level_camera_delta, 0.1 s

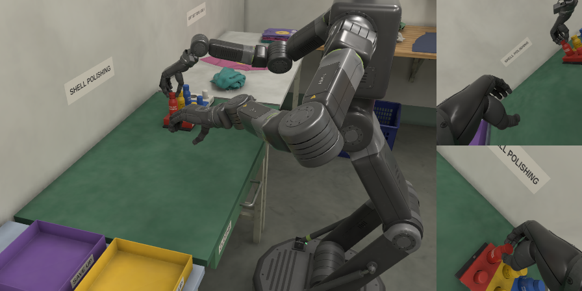R -189 640 1526, -5 100 -1, -99 -5 10, 19, tips 14 29 124, 21 63 126, 4 63 125, -12 57 121, -27 59 109. L -97 572 1068, -41 87 26, 74 49 -46, 51, tips 15 -14 124, 21 -80 126, 4 -79 126, -12 -80 121, -28 -82 109. Base. Camera 1553, -1 50 87, 100 1 0

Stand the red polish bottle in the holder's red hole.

R500507501500500500485t502515495i499489497m500495498r500500500l500500500 L500500500500500500499t500501500i500500500m500500500r500499500l500500500 B500500500
